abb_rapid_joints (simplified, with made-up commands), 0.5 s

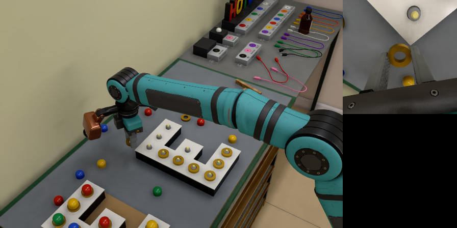R joints -2 28 74 0 77 -62, 932 33 84, 1 1 -100, -90 44 -1, 33. Camera 309 613 927, 46 -59 -66, -80 -60 -2
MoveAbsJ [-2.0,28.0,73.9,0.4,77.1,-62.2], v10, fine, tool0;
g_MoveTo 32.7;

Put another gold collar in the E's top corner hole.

MoveAbsJ [-0.1,23.2,81.6,0.3,74.6,-64.1], v150, fine, tool0;
g_MoveTo 22.8;
